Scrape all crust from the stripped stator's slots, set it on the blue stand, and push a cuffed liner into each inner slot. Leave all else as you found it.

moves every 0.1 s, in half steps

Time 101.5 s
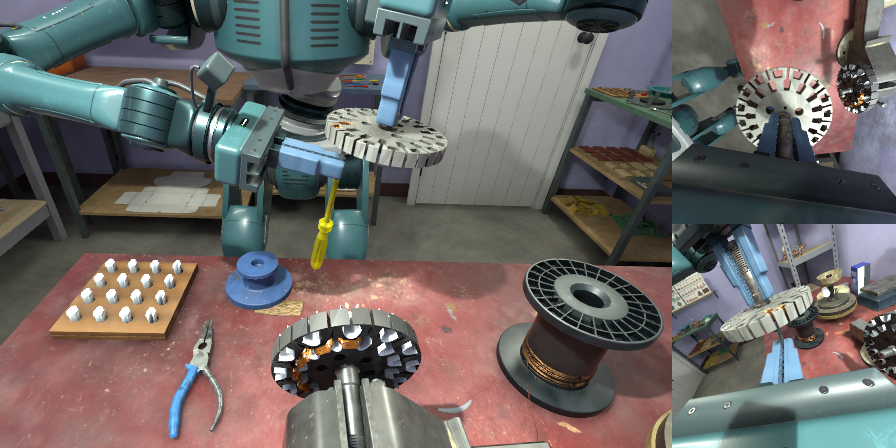C532 R505546350598521493489516402003e382529386 L515530352485599501470497405017e586497387

R499498470497500511500 L501492501508440500500
R499498484 L497490503506462500500
R513502501
R508500503
R490498496496500501500 L499490504500506503500
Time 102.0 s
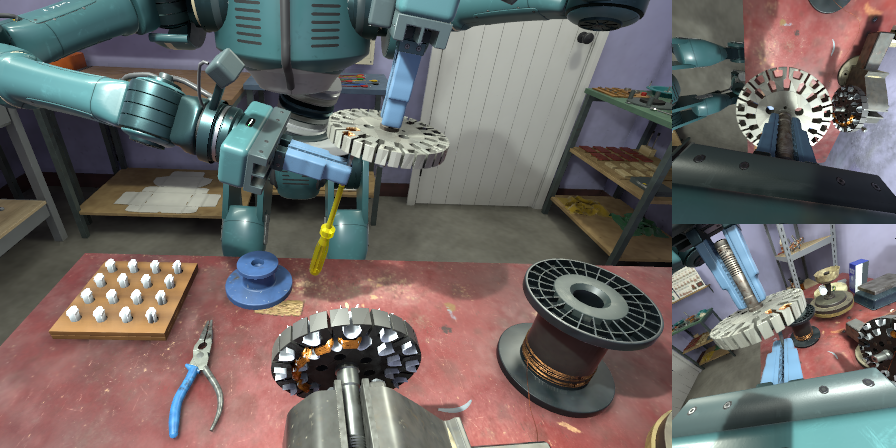C532 R506546347597525493489514402003e384526383 L516530351486599501493500400017e586497387

R487496499477496508500 L497490503499520501500
R497496508462492513500 L497490503496532501500
R504496510470494510500 L499490501496526501500
L500492503499510501500
hold
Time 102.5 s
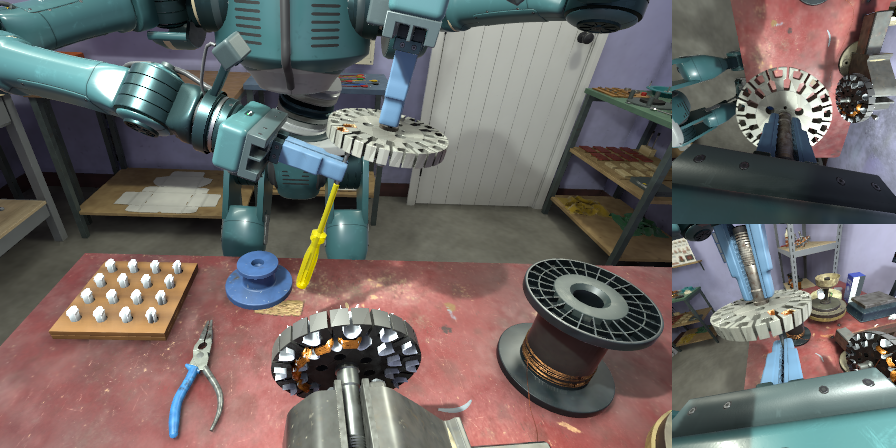C532 R505545348595529491492494400003e383522383 L516530352486599501477498403017e586497387

hold
R506480503499500501500
R507470501
R504496501
R500528503
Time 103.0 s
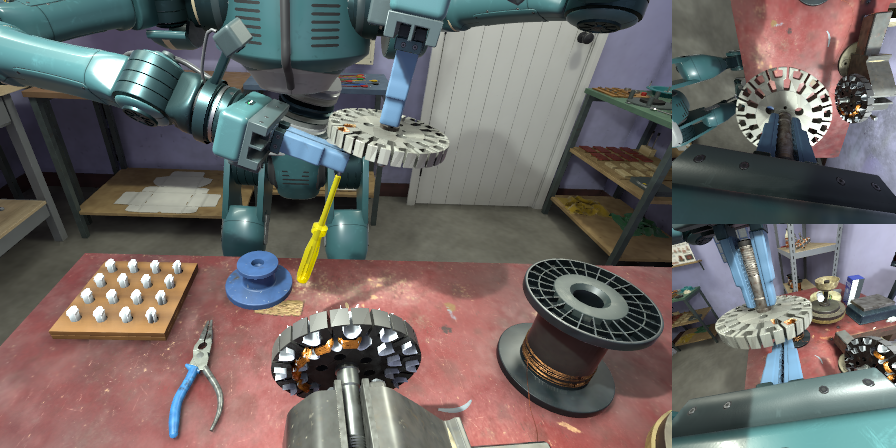C532 R505544348595529490492494401003e383519382 L516531352486599501477498403017e586497387

R501510501e503496497
R506474503e503468492 Le501494501
R504488504
R500524506
R499512507
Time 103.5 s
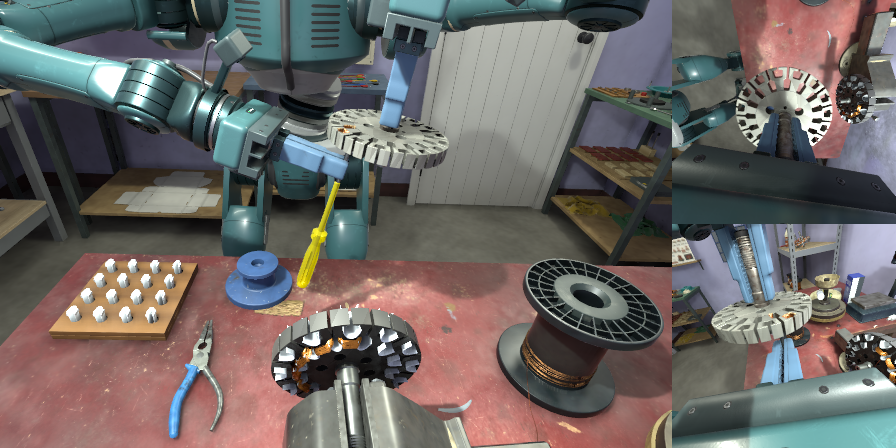C532 R505546348595529490492494401003e383520382 L516531352486599502477498403017e586497387

R501474513
R501488513
R497524508
R499512504501498501500
R504474504
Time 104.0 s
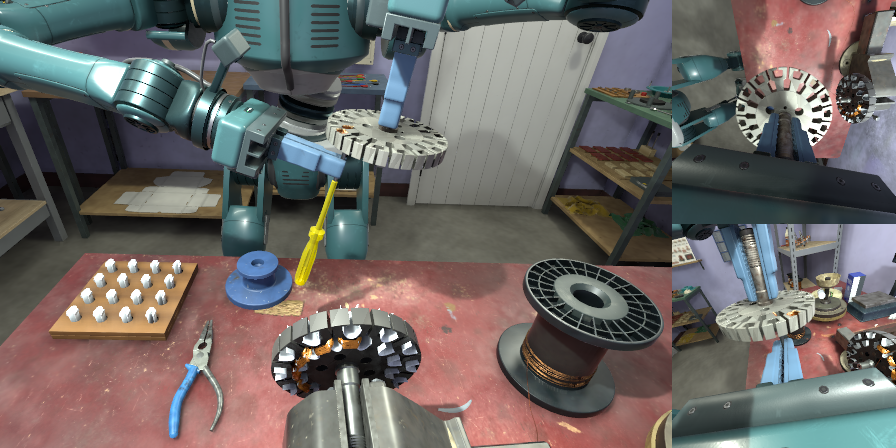C532 R504544349595530490492494401003e383519383 L515531352486599502477498403017e586497387

R506486506
R500522506
R501528496
R506512486
R504500501
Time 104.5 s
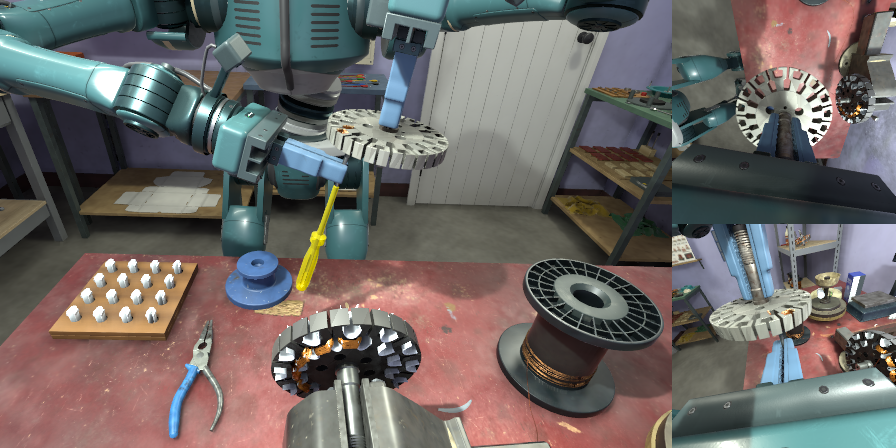C532 R505546347595530491492494400003e384521382 L516531352486599501477498403017e586497387

R497498520
R500500508
R506500489
R504500496
R499498518497498497500 L499490501499504501500
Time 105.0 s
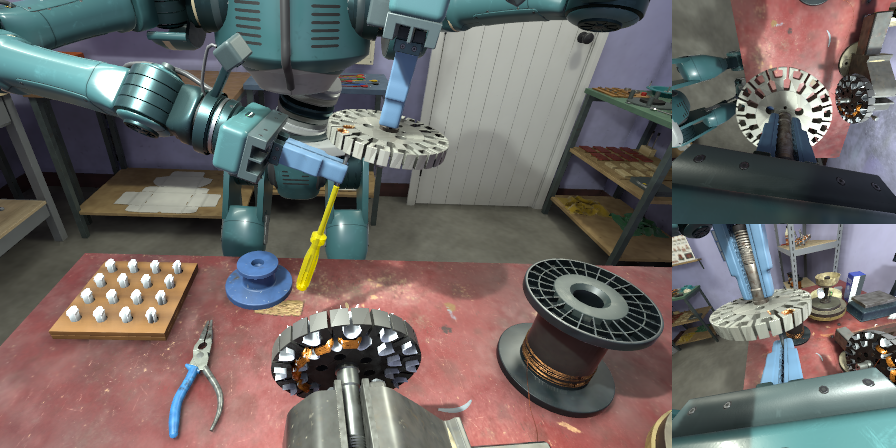C532 R505546348595530491492494401003e384521382 L516531352486599502477498403017e586497387

R500496523486496483500e489550520 L497488503497518503500
R501496513476494467500e498602535 L497488500494530503500
R501498504482494473500e503588531 L499490499496522501500
hold
hold
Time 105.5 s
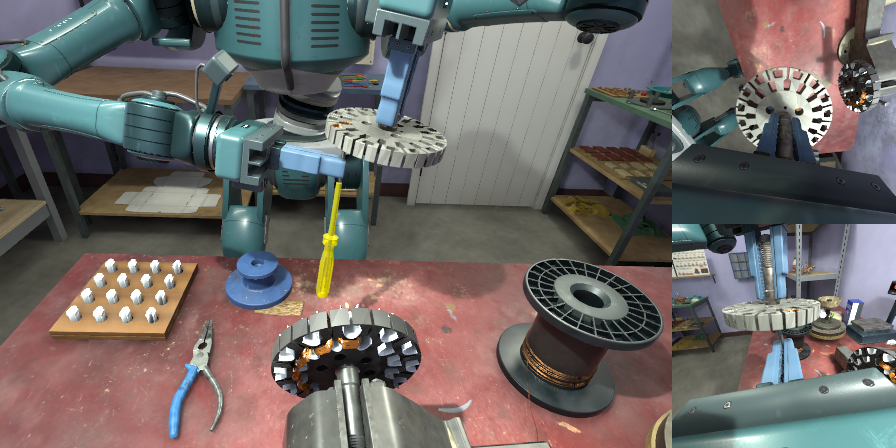C532 R505545350599513491493483402003e383535388 L515530352485599502462496407017e586498387

hold
R501480504
R503470503
R500496503
R496528504
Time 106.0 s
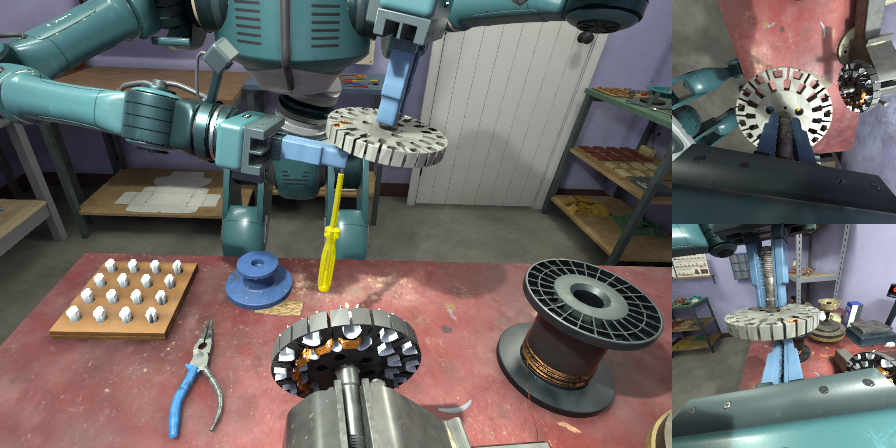C532 R505544350599513491493483402003e383533387 L515530352485599502462496407017e586497387

R497510503
R500474503
R496490504
R490522501499500499500 L500492500500494500500
R499508493500500494500 L500492497503472500500
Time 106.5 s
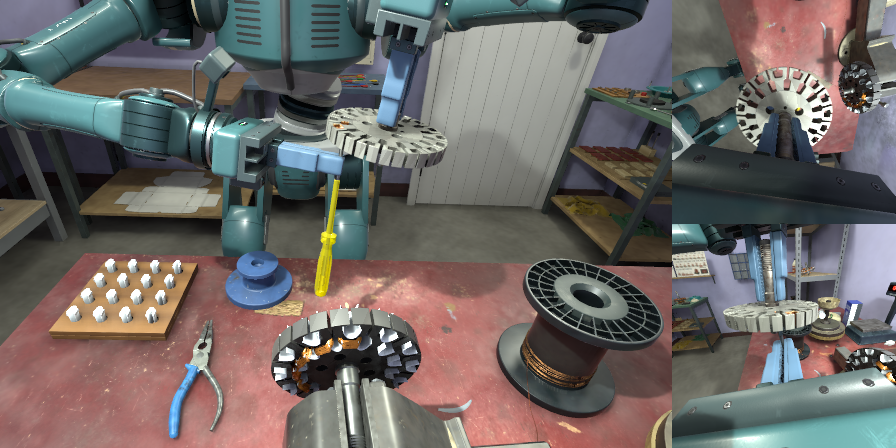C532 R504545349599512490493483402003e382535388 L515531352486599502465497406017e586497387

R510476484503498492500 L500490497506448500500
R516492482504498490500 L501490499506436500500
R511526483504500490500 L501492499507436499500
R506512489501500493500 L500490500504458499500
R500474494
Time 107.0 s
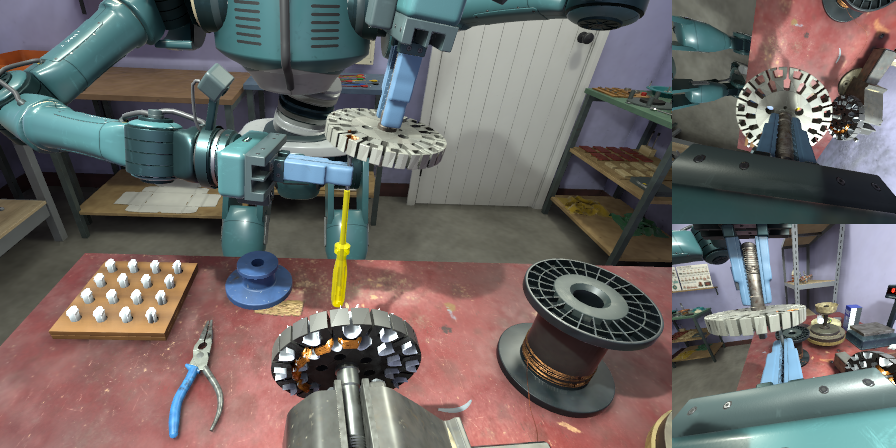C532 R507544345599505491492486401003e388543389 L515531352485599502509503400017e586497387

R496488499
R493526501
R497510503501500499500
R503474503
R504486507
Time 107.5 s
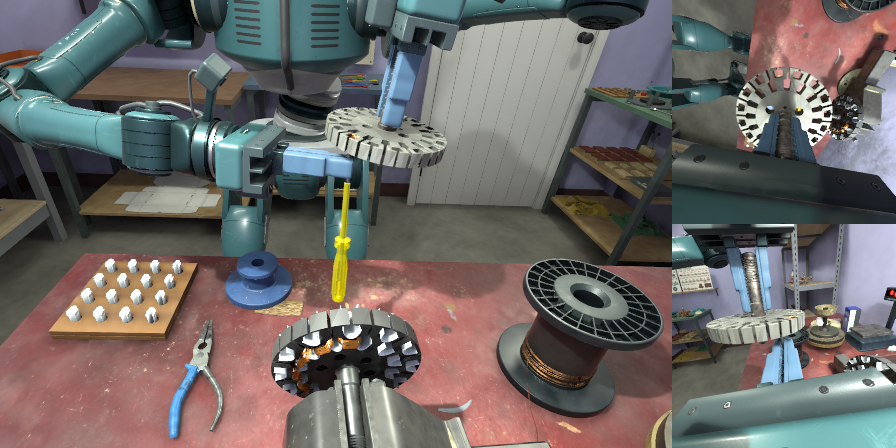C532 R507542344599505491492487401003e387542388 L515530352485599501509503400017e586496387

R501522507
R493526501
R486508494
R496500501 L501490499
R510502510
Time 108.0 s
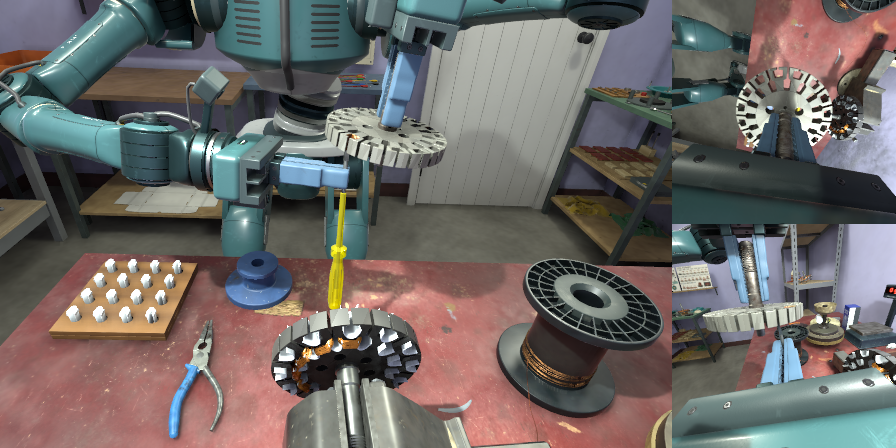C532 R506546344599505491492487401003e387544389 L515531352486599502509503400017e586496387

R503500506
R489496500 L500490500499502501500
R490498510496500504500 L500490500496524501500e501496501
R501500530494500508500 L501490501492550500500e500500500
R493498533494500508500 L501490501490562501500
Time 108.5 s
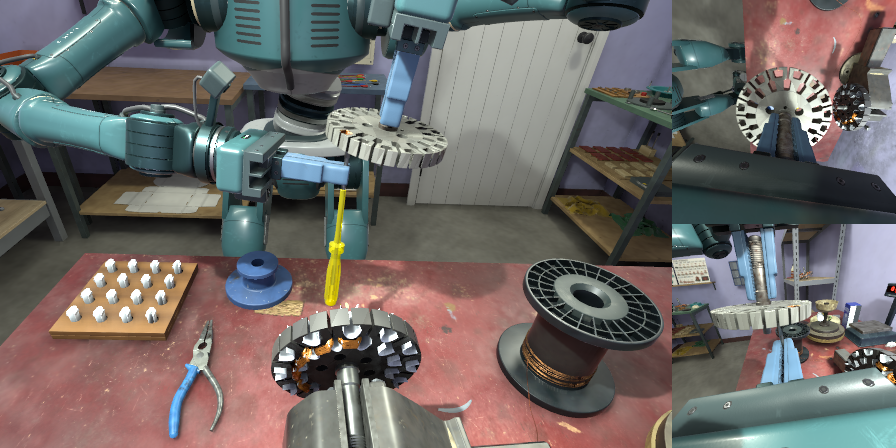C532 R506546348599509490492485402003e386541389 L515530352485599502484499401017e586497387

R480496525496498510500 L500492500490560501500
R491498517 L499490499494538500500e500498500
R514500511 L500490500e501494501
R507500507 Le501494501
R487496501 L500492500497498500500
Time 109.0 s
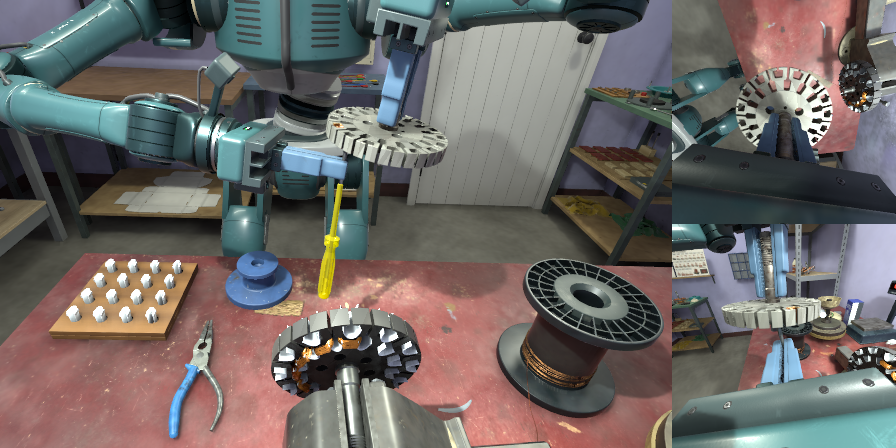C532 R505546350599513491493483402003e383537388 L515530352485599502462497408017e586497387

R489498497
R501502493
R507512493
R499520496 L501490501499502501500
R486512494 L499490501499512501500
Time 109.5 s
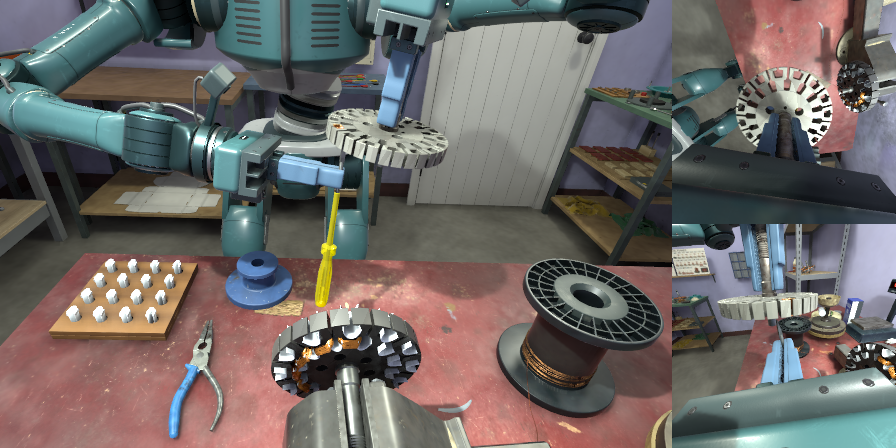C532 R504548349599513491493483402003e384539389 L515530352485599501461495408017e586497387

R476500487500500497500e489506511 L499490501497522500500
R482496490 L499490501499518501500
R492498497
hold
hold
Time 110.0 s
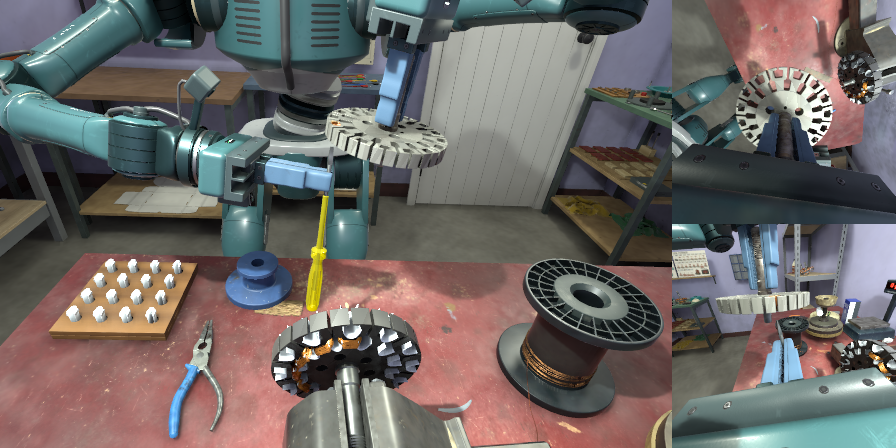C532 R501548347599511491493483402003e382540391 L515530352485599502452494412017e586498387

R501486504
R504470507
R504460510
R503464511
R497498508
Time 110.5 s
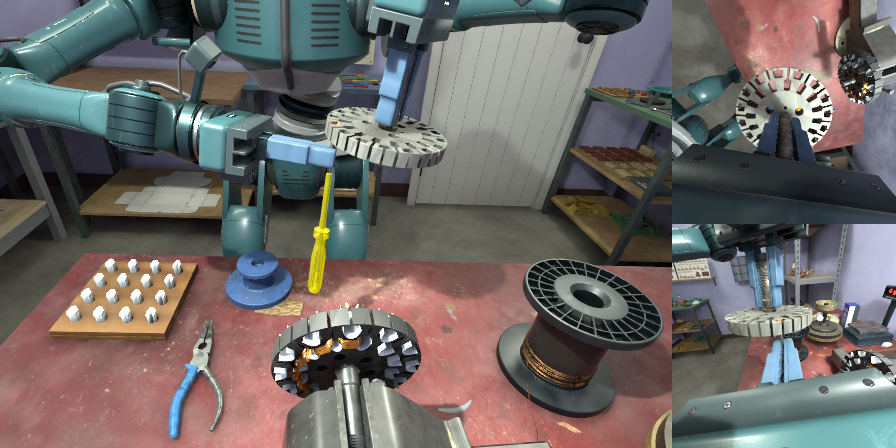C532 R502541348599512491493483402003e381535389 L515530352485599502452494413017e586498387

R494528506 L501492501499498499500
R499510504
R504474501 L500490500499494501500
R506492492500500497500 L500488500501472501500
R506526480503498492500 L501490499506446500500
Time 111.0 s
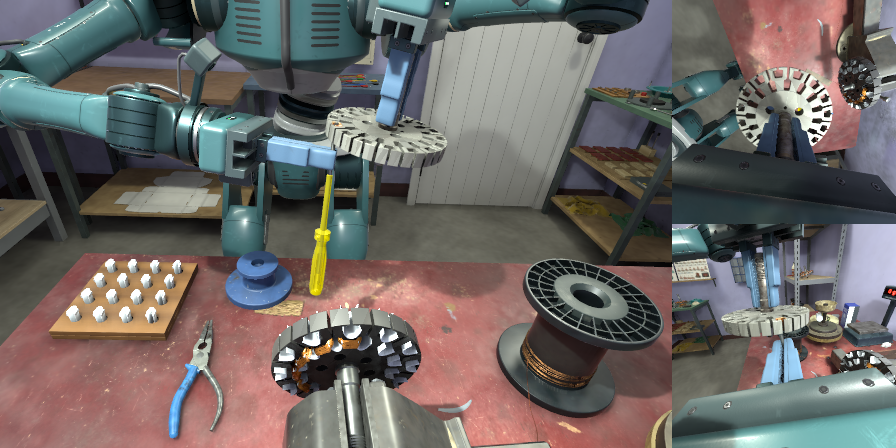C532 R502543347599510491493484402003e382536389 L515530352485599501464496407017e586498387

R513512473506498489500 L500492497510434499500
R518476473504500490500 L500492497508438500500
R511490486 L501490499504460499500
R500524497500500497500 L503490500501482499500
R496510501
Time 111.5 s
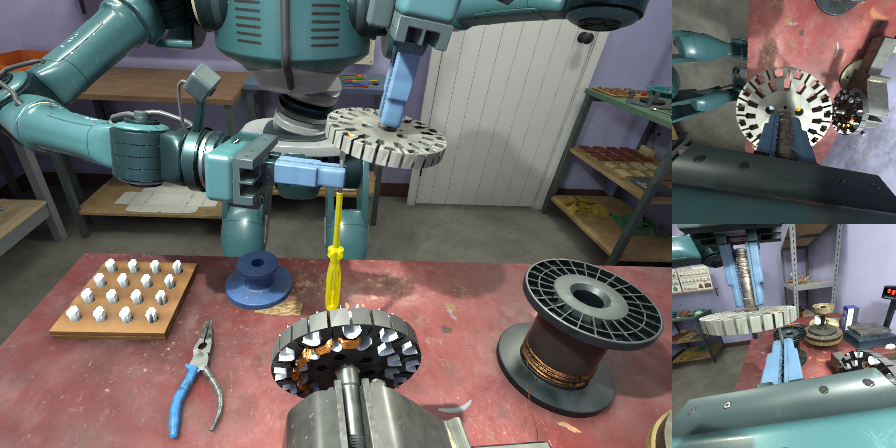C532 R504545342600505491492488401003e388543389 L515531352485599502498502400017e586497387

R503474503
R506486506
R501522507
R490528501
R484510496
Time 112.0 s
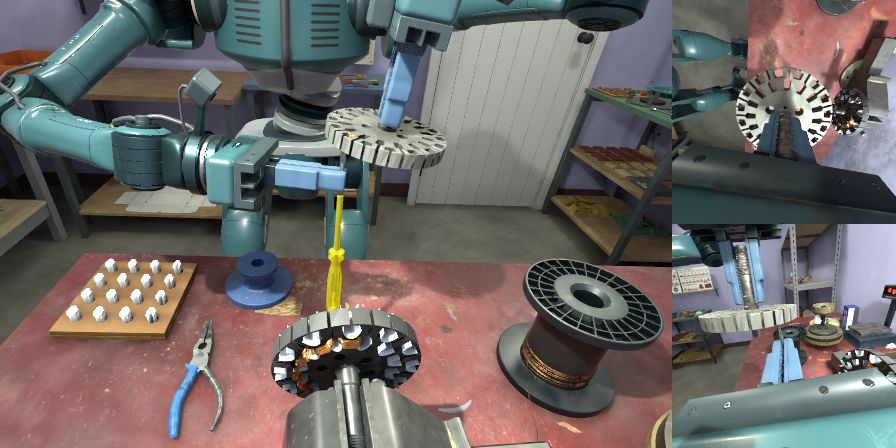C532 R504545342600505491492488401003e388544390 L515531352485599502498502400017e586497387

R496502501
R510502510
R503500506
R487498499 L500490500497506500500
R484498516496500504500 L500490500493536501500e503496503
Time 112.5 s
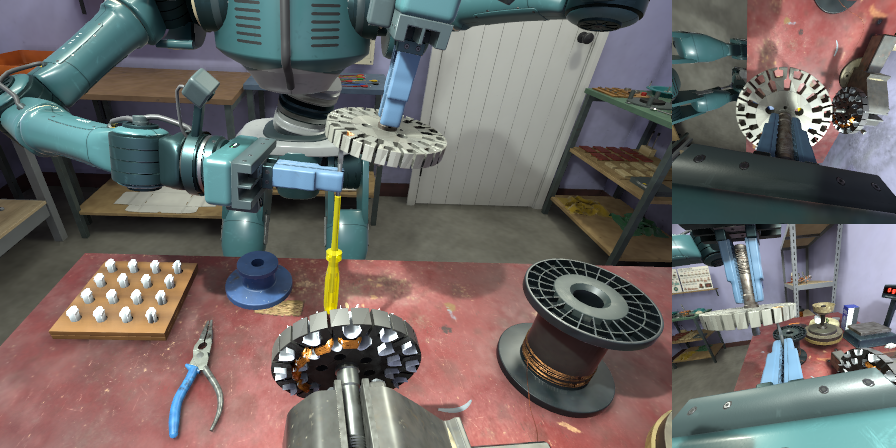C532 R504545342600505491492487401003e388544390 L515530352485599502494501400017e586497387

R490498538493500510500 L501492501489566500500e501500501
R483496540493500510500 L501490501490566501500e500502500
R476496527496498507500 L499490501493548501500e499502499
R491500514 L499490499494524500500
R511502511499498501500 L501492499
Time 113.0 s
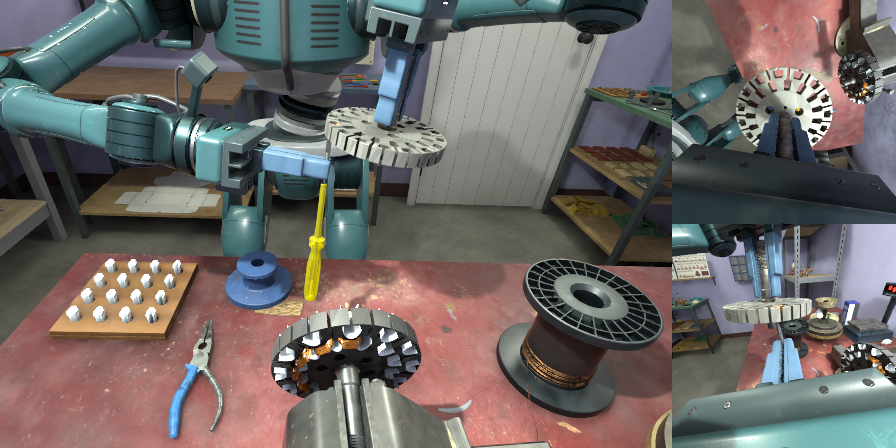C532 R501545348599511491493483402003e381539391 L515530352485599502451494413017e586498387

R506500506
R490496501501500504500 L500490500500496500500
R492496500513502521500e489434477 L499490499500488500500
R501496499523504534500e499394459 L500490500500482500500
R504496499517504528500 L503492500500486500500
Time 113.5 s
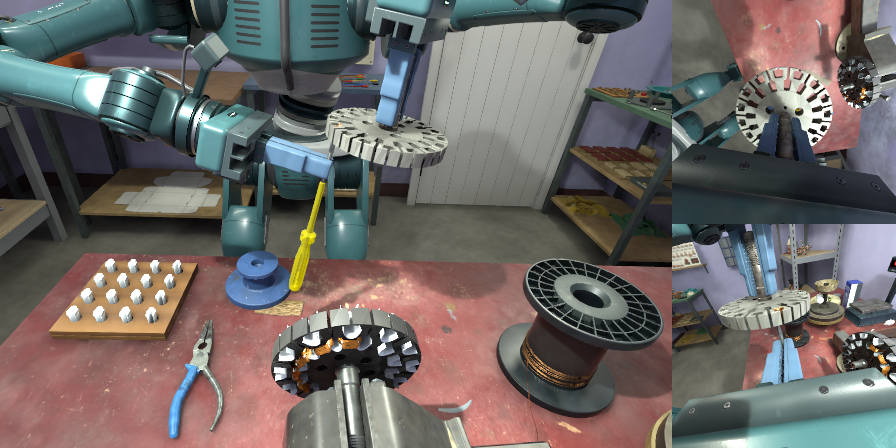C532 R501545348596528491492493401003e380527386 L516530352486599501458495409017e586498387

hold
hold
R501500501 L496490501
R503496503 L496490501500500503500
R504482504
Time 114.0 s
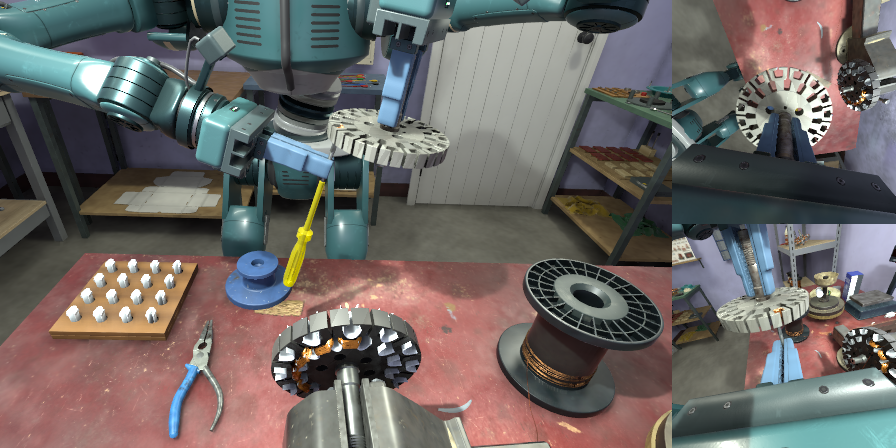C532 R501544348595530490492494401003e380522385 L516530352486599501459496409017e586497387

R504470504
R503496506
R499526504
R501510504
R506476503
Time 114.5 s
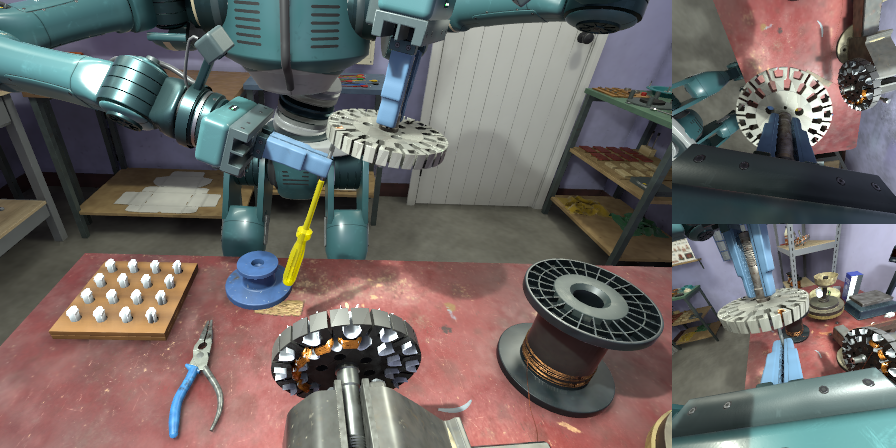C532 R501543348595530490492494401003e380521385 L515531352486599502459496409017e586498387

R504490504
R501524504
R504510496
R510476487
R507490490
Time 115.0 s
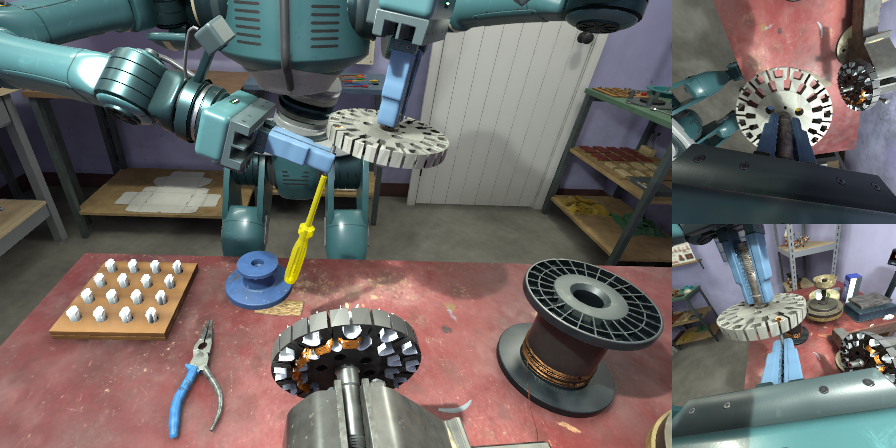C532 R502542346595530490492494401003e381521384 L516530352486599501459495409017e586498387

R501524499
R501510501
R506474500
R506486500
R500520503
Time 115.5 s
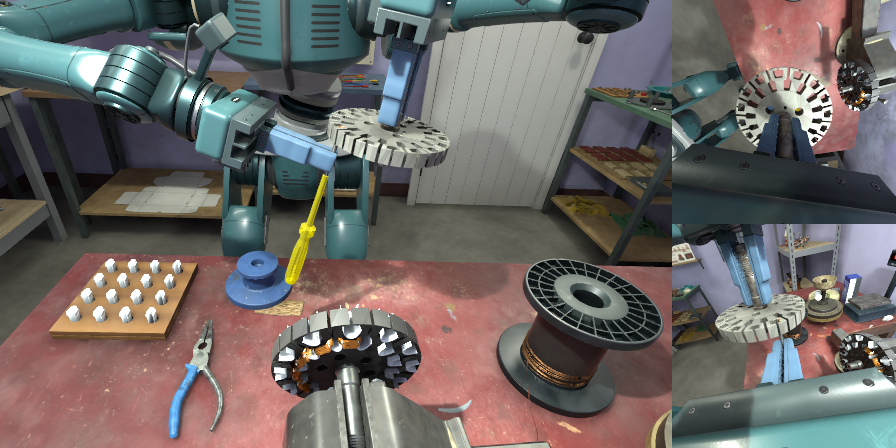C532 R502543346595530491492494401003e381521384 L516530352486599501459495409017e586497387

R494528514
R494510523
R501500507
R509500486
R504502496
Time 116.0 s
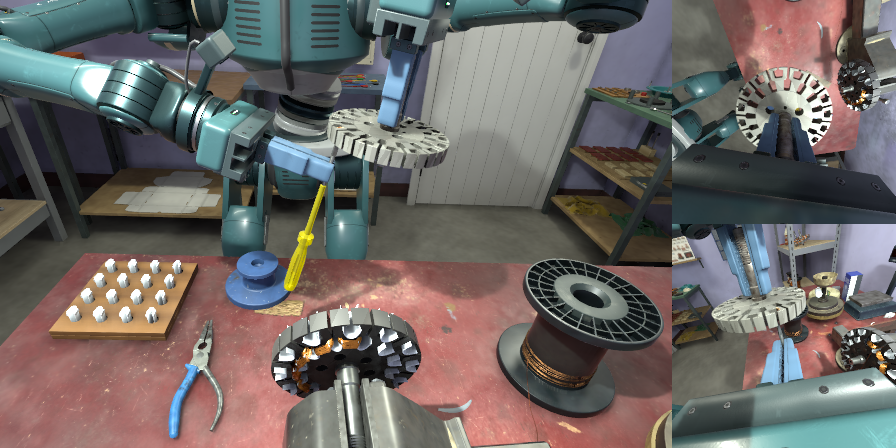C532 R501545346595530491492494401003e381523384 L516531352486599501459496409017e586498387

R497500517
R499498510
R507498487503500500500
R510498484523504492500 L497490500501492501500
R507496496540506486500 L499490501501486501500
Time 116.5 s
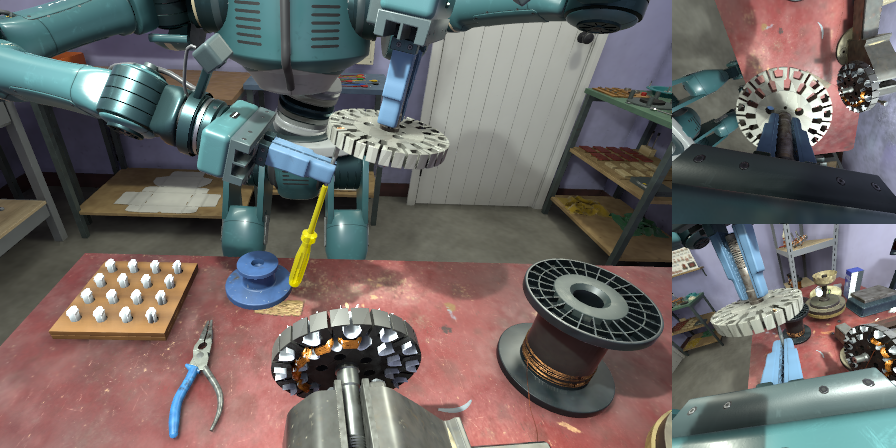C532 R502545346596528492490505401003e381525384 L516530351486599501463496407017e586497387

R501496501531506489500 L497490503501490501500
hold
L499492504501500501500
hold
hold
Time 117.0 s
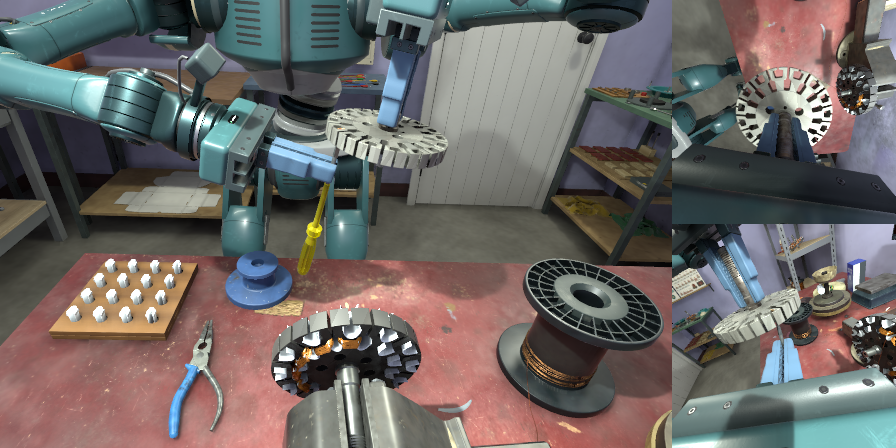C532 R502545347597525493489514402003e382527385 L515530352485599501466496406017e586497387

R501480499
R504468499
R501494499
R497528500
R499510499
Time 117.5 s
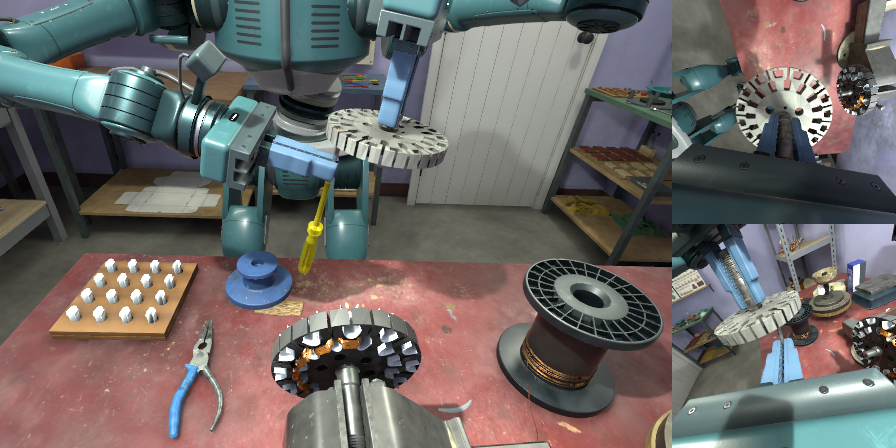C532 R502545347597525493489515402003e382527385 L515531352485599501466496406017e586497387

R501474501 L499490501500506500500
R497488511501502496500 L500490503496528501500
R487524524503502492500 L499490504493552501500
R490508533503502489500 L499492504493564501500
R497472531500502489500 L499490504493564501500
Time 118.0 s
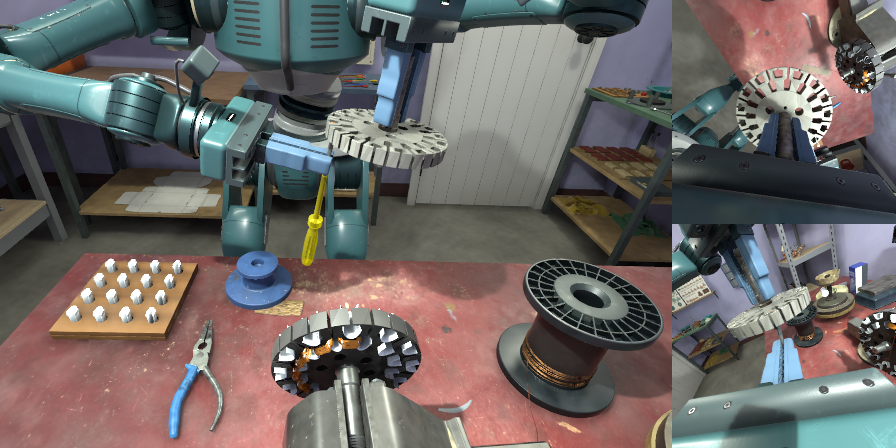C532 R501543352598519492489517402003e379530388 L515531352485599502435492425017e586499387

R500488520499500493500 L500490503494540503500
R496524507 L500492503497516500500
R497508500
R503474500
R506486500
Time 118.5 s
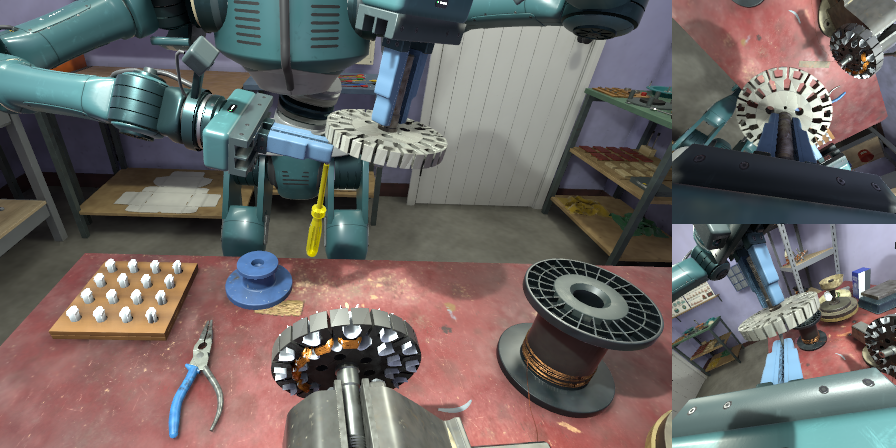C532 R501541354598517492489516402003e378530389 L515530352485599501426490433017e585499387

R500524500
R490528499
R486510500
R499498501
R513500501
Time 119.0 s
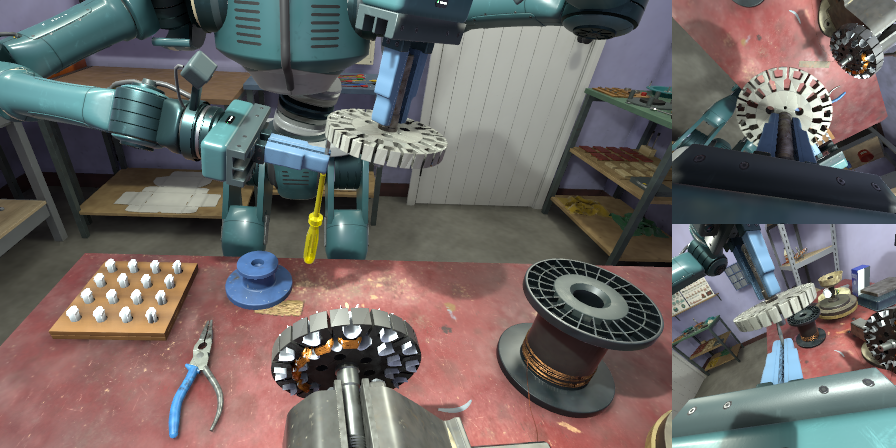C532 R501545354598517492489516402003e378533390 L515531352486599501426490433017e585499387

R504500499
R487498496 L500490503501494501500
R496498482500500506500 L499490504506464500500e503492503
R514500466500500511500 L500490503511434500500e504488504
R510500462499500513500 L500490500510432501500e500484503
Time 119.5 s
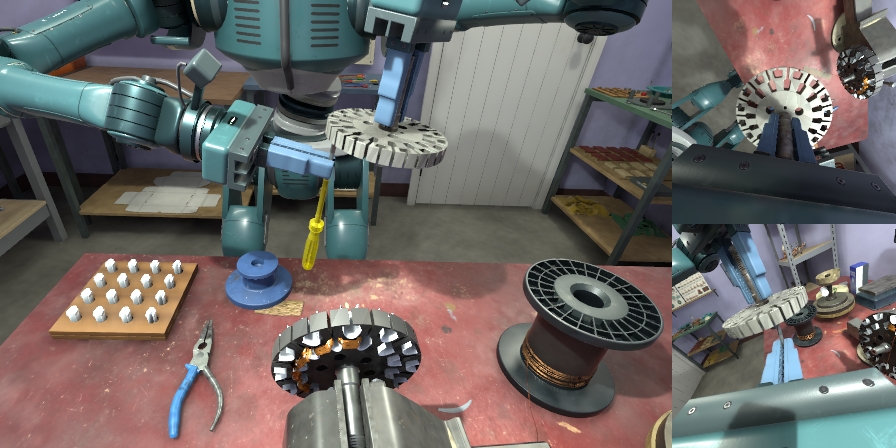C532 R502545349597522493489515402003e380531388 L516531352485599501452494413017e586498387

R496498467499500510500 L500490500507452501500
R500500486 L499490504503476500500
R513498501
R506500503
R490496496 L497490503
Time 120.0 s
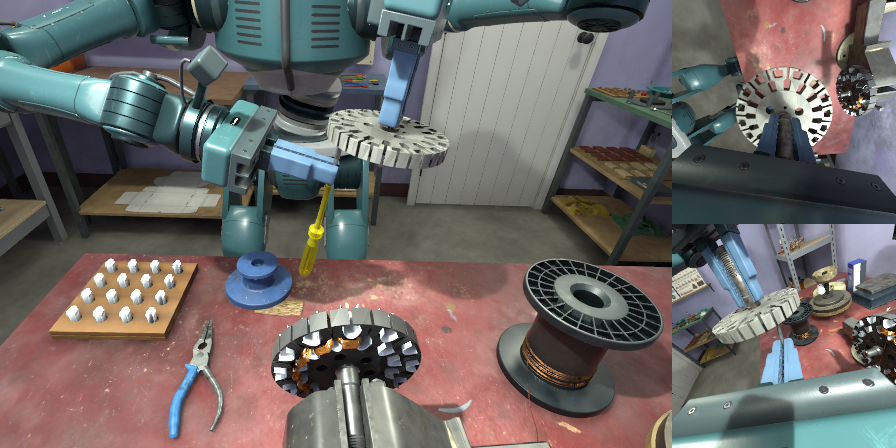C532 R502545346597525493489514402003e382529385 L516531352485599501467496406017e586497388

R489498503
R499502516
R501512516
R497518508
R497516503 L500490500500500500500
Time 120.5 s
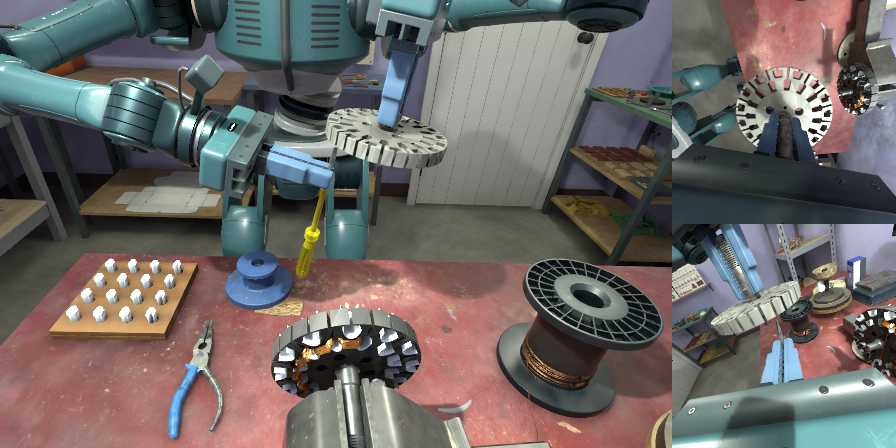C532 R501548348597525493489515402003e381530386 L515531352485599501466496406017e586497387

hold
hold
hold
R499500501 L500490503496532501500
L500490503490564501500
R499502501 L501492501490578501500
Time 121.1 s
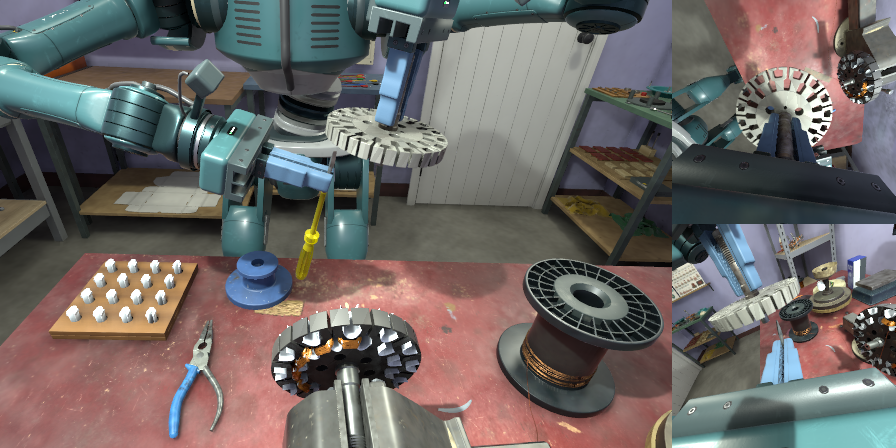C532 R501549348597525493489515402003e381530387 L515530352485599501446493416017e586498387

R499502501 L500492500490578501500
R499502501 L500490500490576501500
R501500504500500497500 L499490501487572504500e506504503
R510498521496500487500 L501494501487554518500e523514517
R520494537492500475500 L501496501490534533500
